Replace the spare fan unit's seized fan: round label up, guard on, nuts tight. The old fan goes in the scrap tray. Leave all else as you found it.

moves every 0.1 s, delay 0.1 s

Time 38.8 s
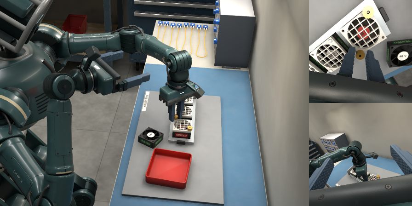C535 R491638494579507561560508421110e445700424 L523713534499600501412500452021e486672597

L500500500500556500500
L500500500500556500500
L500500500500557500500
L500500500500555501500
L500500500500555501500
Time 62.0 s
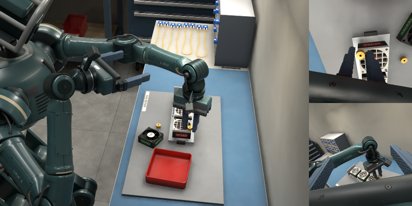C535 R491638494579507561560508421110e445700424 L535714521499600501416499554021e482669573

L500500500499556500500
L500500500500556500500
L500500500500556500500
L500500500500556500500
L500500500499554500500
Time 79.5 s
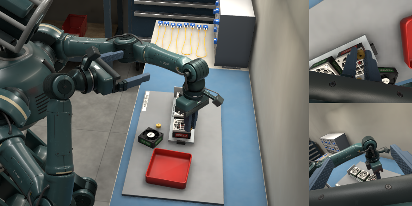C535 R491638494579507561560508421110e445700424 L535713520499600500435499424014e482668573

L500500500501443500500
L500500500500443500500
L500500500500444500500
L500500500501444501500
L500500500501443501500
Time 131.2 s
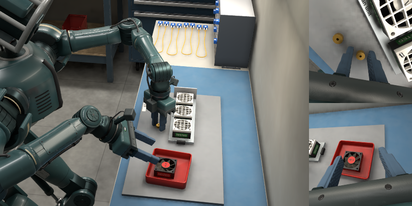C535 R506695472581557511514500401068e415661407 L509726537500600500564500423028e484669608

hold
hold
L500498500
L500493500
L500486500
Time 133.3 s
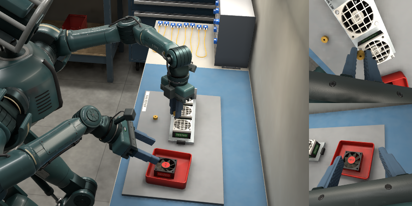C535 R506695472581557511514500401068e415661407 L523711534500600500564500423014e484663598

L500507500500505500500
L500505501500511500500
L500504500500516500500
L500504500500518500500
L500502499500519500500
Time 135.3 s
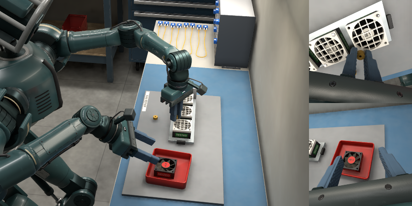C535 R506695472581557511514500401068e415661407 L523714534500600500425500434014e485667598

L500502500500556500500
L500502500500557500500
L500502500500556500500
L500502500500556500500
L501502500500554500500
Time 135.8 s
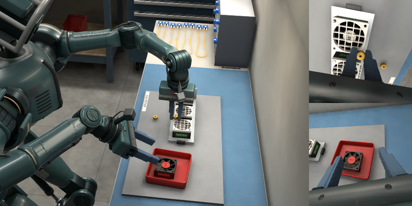C535 R506695472581557511514500401068e415661407 L523714534500600500404500528014e485668598

L501502500500541500500
L501502500500528500500
L501502500500521500500
L501502500500519500500
L501502500500519500500
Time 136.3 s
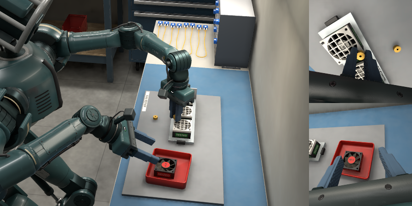C535 R506695472581557511514500401068e415661407 L523714534500600500437500578014e485669598

L501502500500518500500
L501502500500518500500
L501502500500518500500
L501502500500519500500
L501502500500519500500
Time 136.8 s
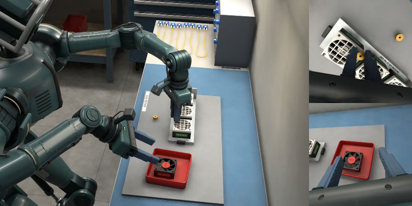C535 R506695472581557511514500401068e415661407 L523714534500600500466500594014e485669598

L501502500500518500500
L501502500500520500500
L501502500500533500500
L501502500500547500500
L501502500500555500500
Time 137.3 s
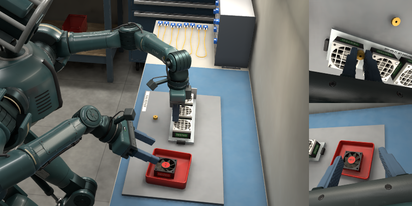C535 R506695472581557511514500401068e415661407 L523714534500600500511500599014e485669598

L501502500500554500500
L501502500500542500500
L501502500500529500500
L501502500500514500500
L501502499500505500500
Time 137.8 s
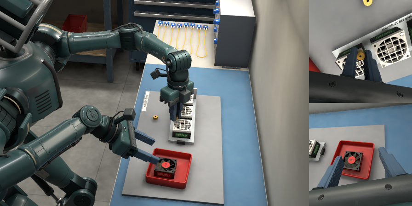C535 R506695472581557511514500401068e415661407 L523714534500600500575500566014e485670598

hold
hold
L500500500
hold
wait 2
L501501500500494500510
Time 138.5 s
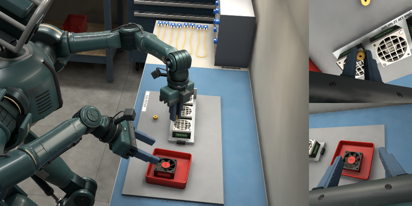C535 R506695472581557511514500401068e415661407 L523714534500600500576500565014e485670598

L501502499500486500507
L501502499500470500500
L500501500500454500500
L500500501500446500500
L500499501500445500500
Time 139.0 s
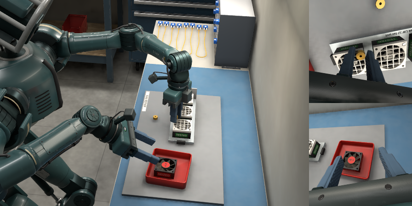C535 R506695472581557511514500401068e415661407 L524714534500600500544500590021e485670598

L500500500500445500500
L500500500500445500500
L500500500500445500500
L500500500500445500500
L500500500500444500500
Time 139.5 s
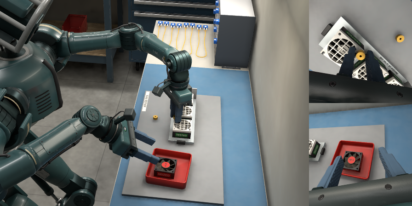C535 R506695472581557511514500401068e415661407 L524714534500600500450500586021e485670598

L500500500500444500500
L500500499500444500500
L500500499500444500500
L500500500500445500500
L500500500500445500500
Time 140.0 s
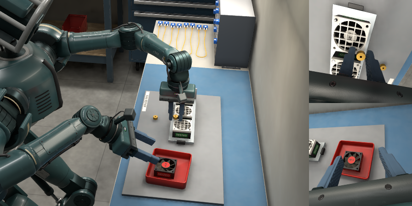C535 R506695472581557511514500401068e415661407 L524714534500600500400500504021e485669598

L500500500500444500500
L500500500500444500500
L500500500500444500500
L500500500500444500500
L500500500500445500500
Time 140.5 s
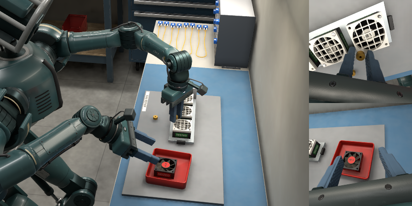C535 R506695472581557511514500401068e415661407 L524714534500600500442500418021e485668598

L500500500500444500500
L500500500500444500500
L500500500500444500500
L500500500500444500500
L500500500500445500500e499493500
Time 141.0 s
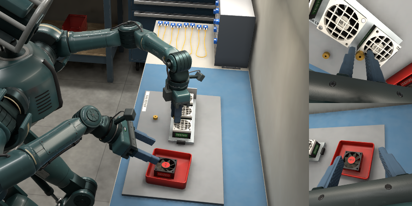C535 R506695472581557511514500401068e415661407 L524714534500600500537500407021e485668598

L500500500500444500500
L500499500500445500500
L500500500500444500500
L500500500500446500500
L500500500500458500500
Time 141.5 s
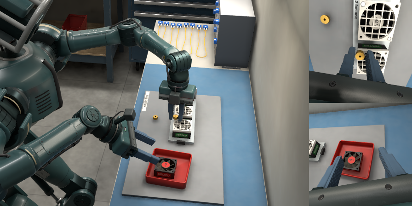C535 R506695472581557511514500401068e415661407 L524714534500600500598500481021e485665598

L500500500500473500500
L500500500500487500500
hold
hold
L499499500500503500478
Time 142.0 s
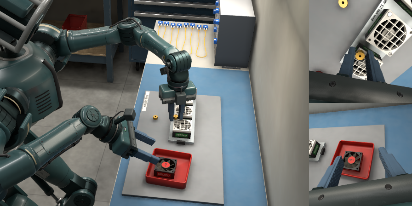C535 R506695472581557511514500401068e415661407 L524714534500600500597500525021e485664598

L499498500500508500500
L499498500500526500500
L499499500500544501500
R500500500 L499499500500554501500
L499499500500557500500
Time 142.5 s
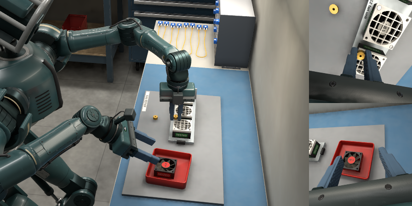C535 R506695472581557511514500401068e415661407 L523714534500600500600500491013e485665598

L499499500500556500500
L499499500500557500500
L500499500500556500500
L500499500501556500500
L500499500501556500500
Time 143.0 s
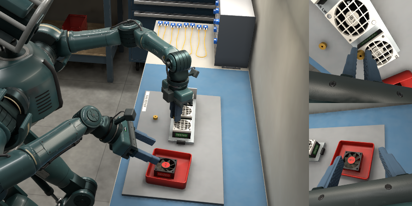C535 R506695472581557511514500401068e416661407 L523714534500600500545500411013e485666598

L500499500500556500500
L500499500500556500500
L500499500501556500500
L500499500501557500500
L500499500500556500500
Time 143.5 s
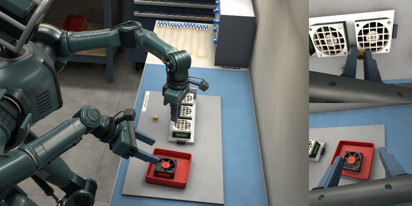C535 R506695472581557511514500401068e416661407 L523714534500600501448501414013e485668598

L500499500500556500500
L500499500501556500500
L500499500501557500500
L500499500500556500500
L500499500500556500500
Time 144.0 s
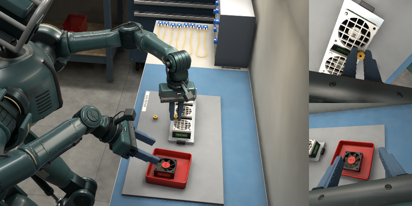C535 R506695472581557511514500401068e416661407 L523714534500600501400500497013e485669598

L499499499500556500500
L499499499500557500500
L499499500500554500500
L499499500500541500500
L499499500500527500500
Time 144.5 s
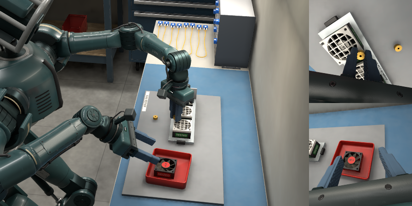C535 R506695472581557511514500401068e416661407 L523714534501600500443500583013e485670598

L499499500500521500500
L499499500500519500500
L499499500500518500500
L499499500500521500500
L499499500501534500500
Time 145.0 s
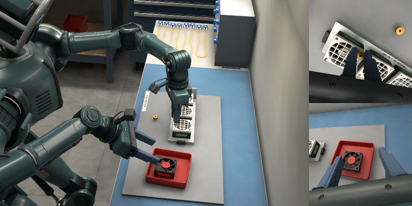C535 R506695472581557511514500401068e416661407 L523714534500600500481500598013e485670598

L499499500501547500500
L499499500500554500500
L499499500500554500500
L499499500500543500500
L499499500500528500500
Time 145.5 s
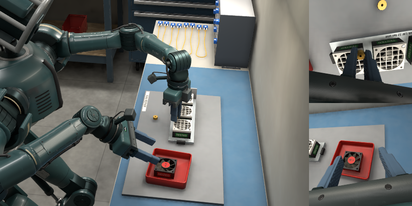C535 R506695472581557511514500401068e416661407 L523714534500600500557500582013e485670598

L499499500500514500500
hold
hold
L499499500500494500510
L499499500500486500508
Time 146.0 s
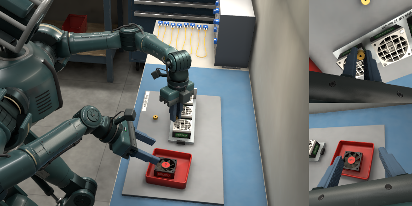C535 R506695472581557511514500401068e416661407 L523714534500600500577500564013e485671598

L500500500500469500500
L501501500500454500500
L500500500500446500500
L500500500500444500500
L500500501500444500500
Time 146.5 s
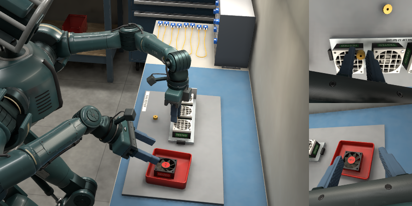C535 R506695472581557511514500401068e416661407 L523714534501600500527500596021e485670598

L500500500500444500500
L500500500500444500500
L500500500500444500500
L500500500500445500500
L500500500499444500500
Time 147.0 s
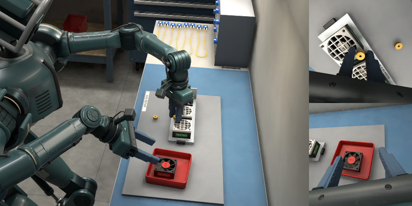C535 R506695472581557511514500401068e416661407 L523714534500600501434500575021e485670598

L500500500499444499500
L500500500500444500500
L500500500500444500500e500494498
L500500500500444500500
L500499500500444500500
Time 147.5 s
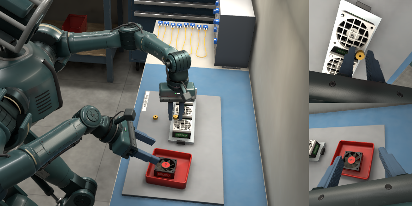C535 R506695472581557511514500401068e416661407 L523714534500600501401500485021e485669598

L500500500500445500500
L500500500500444500500
L500500500500444500500
L500500500500444500500
L500500500500444499500
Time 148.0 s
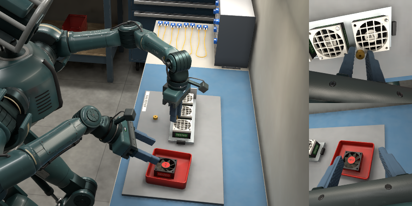C535 R506695472581557511514500401068e416661407 L523714534500600501459501409021e485667598

L500500500500444499500
L500499500500444500500
L500500500500444500500
L500500500500444500500
L500500500499445500500
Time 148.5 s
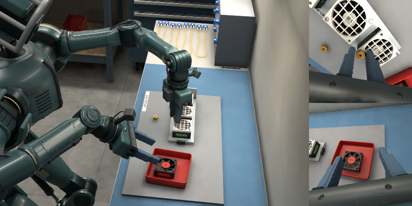C535 R506695472581557511514500401068e416661407 L523714534500600501555501416021e485666598

L500500500499445500500
L500500500500445500500
L500500500500447500500
L500500500500458500500
L500500500500472500500
